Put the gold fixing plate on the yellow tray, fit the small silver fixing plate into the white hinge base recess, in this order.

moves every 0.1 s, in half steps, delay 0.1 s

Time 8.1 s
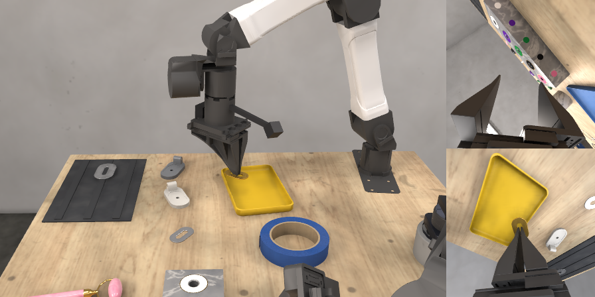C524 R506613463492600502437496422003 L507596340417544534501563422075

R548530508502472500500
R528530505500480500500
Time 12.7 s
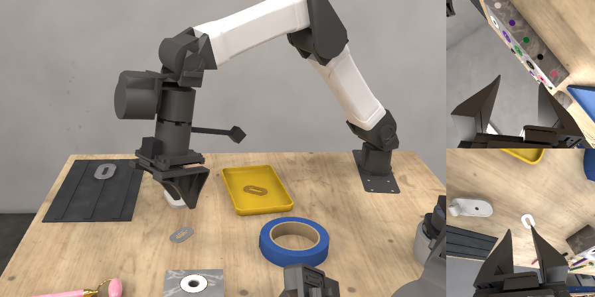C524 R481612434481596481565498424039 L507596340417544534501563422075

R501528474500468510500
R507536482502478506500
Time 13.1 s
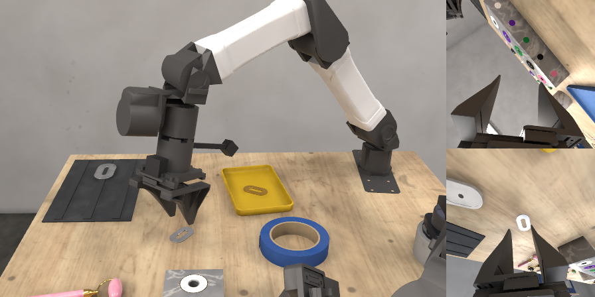C524 R481618429479595478577502436039 L507596340417544534501563422075

hold
R500508496
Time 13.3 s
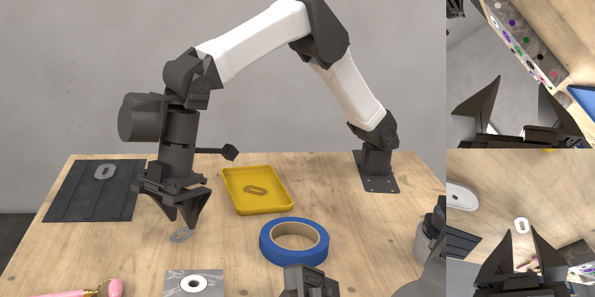C524 R481619429479595478577502437039 L507596340417544534501563422075

R502508498502500500500
hold
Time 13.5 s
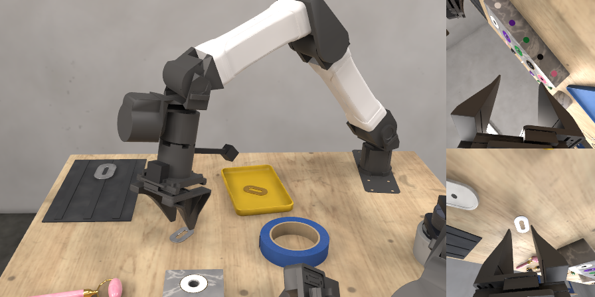C524 R481619429479595478577502437039 L507596340417544534501563422075

hold
hold
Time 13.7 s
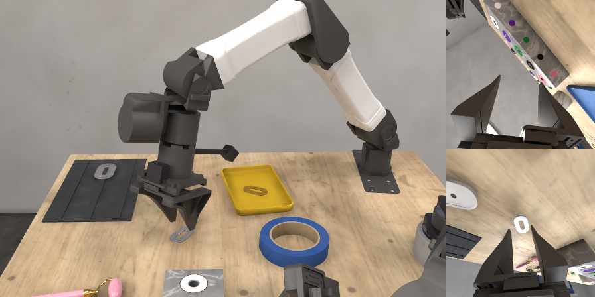C524 R481619428479595478577503437039 L507596340417544534501563422075

R504508496498500498500
R506510492496498500500
R508518490496498498500
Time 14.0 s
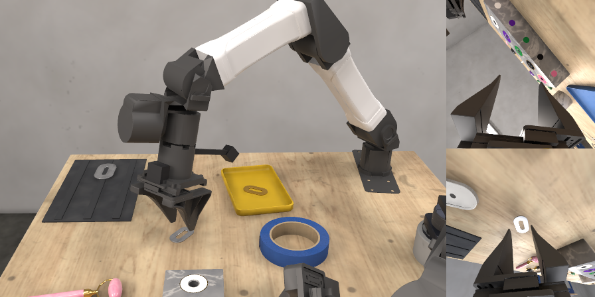C524 R481619428479595478577502437039 L507596340417544534501563422075

R508524496
R504520496
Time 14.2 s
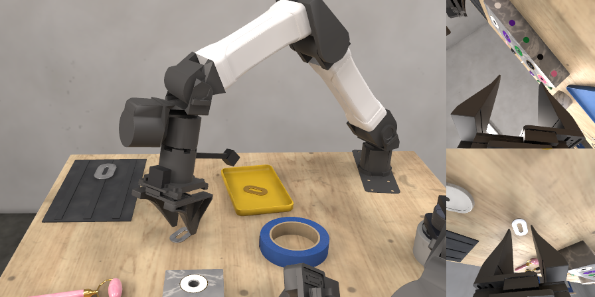C524 R482621428480595477578501437039 L507596340417544534501563422075

R500518498
R500514498
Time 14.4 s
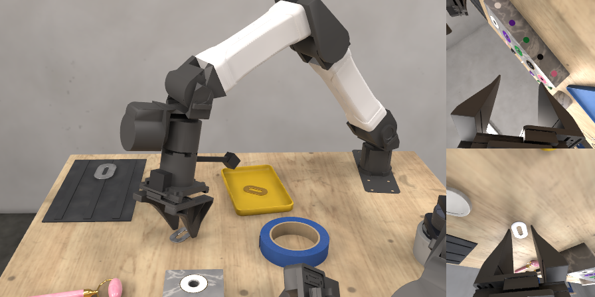C524 R482622428480595477577501437039 L507596340417544534501563422075

R502514496500498500497
R502514496
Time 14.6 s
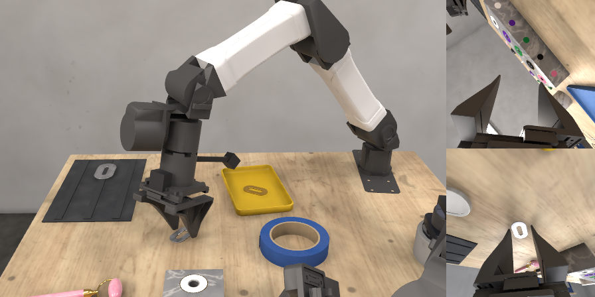C524 R482622428480595477578501437039 L507596340417544534501563422075

R502514498498500498497
hold
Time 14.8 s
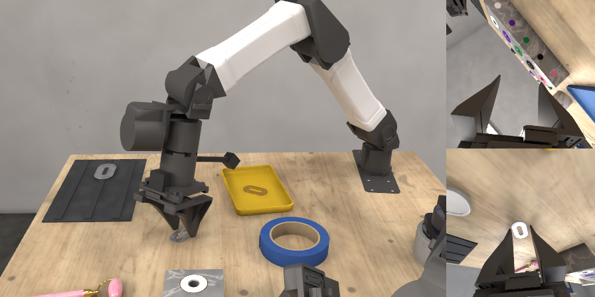C524 R482622428479595477578501437033 L507596340417544534501563422075

R504514496498498500497
R504514494
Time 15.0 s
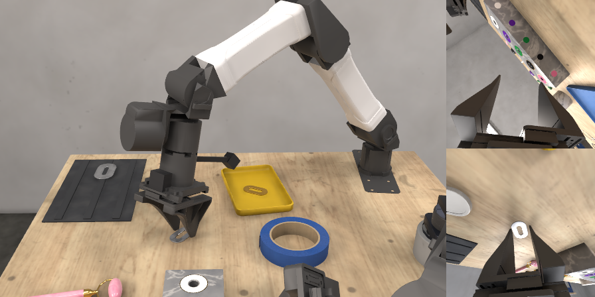C524 R482622428479595477578501437030 L507596340417544534501563422075

R502516498500500498497
hold
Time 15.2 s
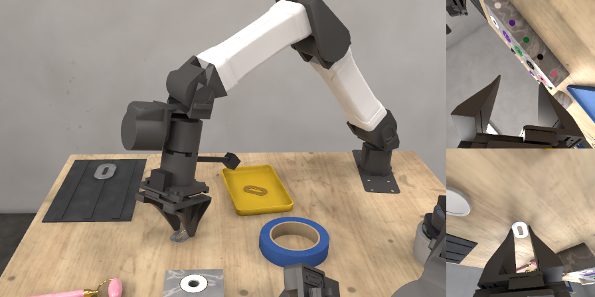C524 R482622428479595476578502437028 L507596340417544534501563422075

R500514498500500498497
hold
R502514496
R502514496500498498496
R502516498500500498508
hold
hold
R502516498
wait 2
R496494504500502498500
R490476510500508498500
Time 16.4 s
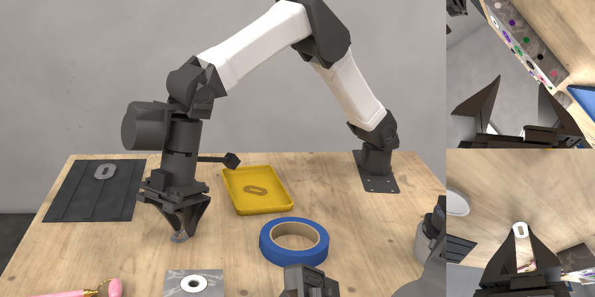C524 R482622428479595476578501437027 L507596340417544534501563422075

R492474510500520494500
R494482512500532490500
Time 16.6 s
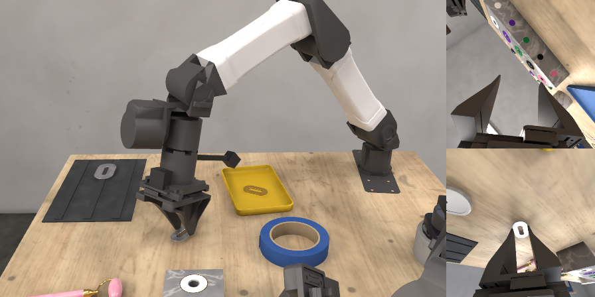C524 R481621428479595477577501436027 L507596340417544534501563422075

R497486514498540488500
R495484516498544488500
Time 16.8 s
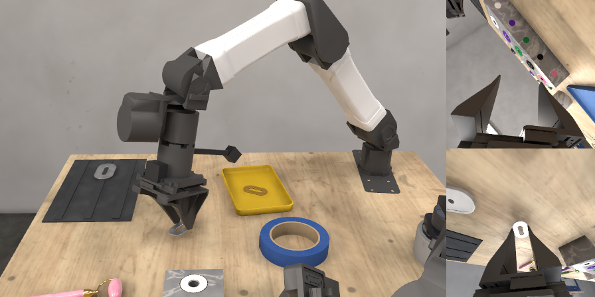C524 R481619429480595478571499430027 L507596340417544534501563422075

R493482516498546488500
R495482516498546488500
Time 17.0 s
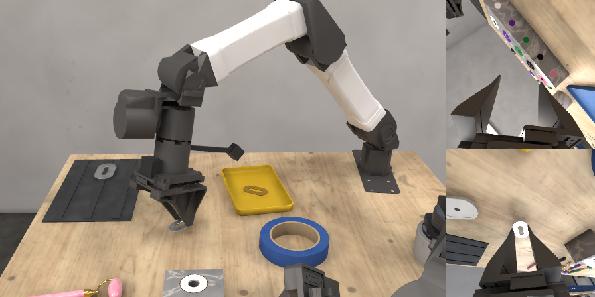C524 R481618431481596480562496421027 L507596340417544534501563422075

R495484516498546488500
R497486518498546488500
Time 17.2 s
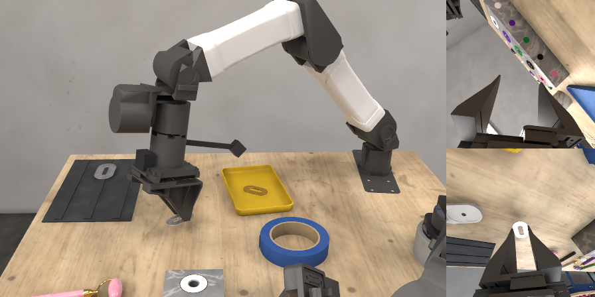C524 R480616432481596482550493414027 L507596340417544534501563422075

R497488520498546490500
R499490522498546490500
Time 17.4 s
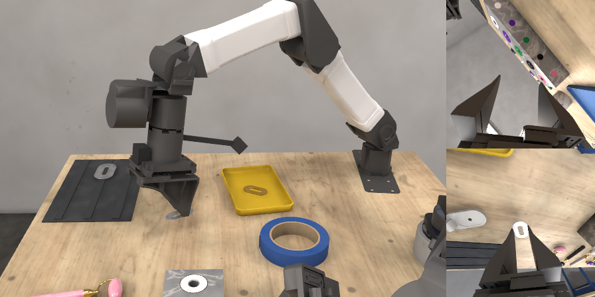C524 R480614433482597483538491408027 L507596340417544534501563422075

R497486520498546492500
R495480520498546494500
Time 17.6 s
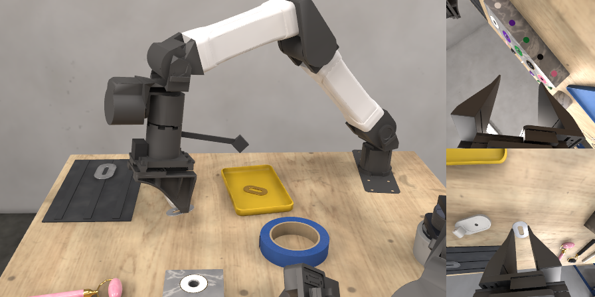C524 R480614435483597485525489404027 L507596340417544534501563422075

R495480520498546494500
R495480524498548492500
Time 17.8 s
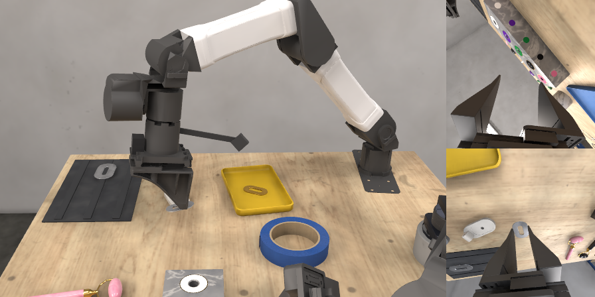C524 R480613437484598487512488401027 L507596340417544534501563422075

R495484526498548492500
R497486526500548494500
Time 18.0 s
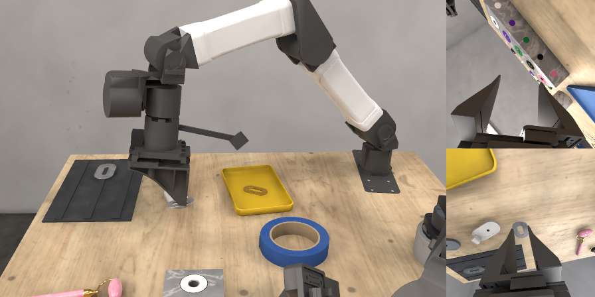C524 R480612438485598488497488401027 L507596340417544534501563422075

R497490526500546494500
R497492526500546494500
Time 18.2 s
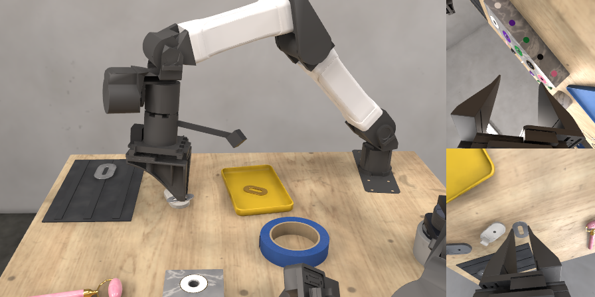C524 R479611441486599490483488402027 L507596340417544534501563422075

R497494528500546494500
R497494528500548494500
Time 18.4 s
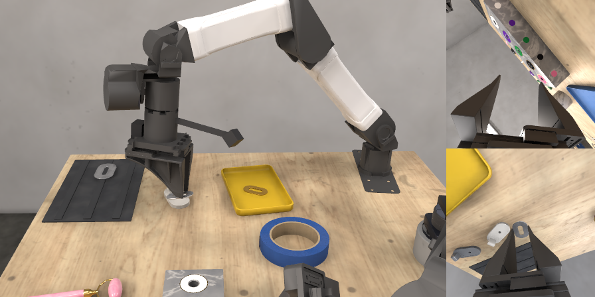C524 R479611443486599492470488405027 L507596340417544534501563422075

R497496528500548494500
R497496528500548496500
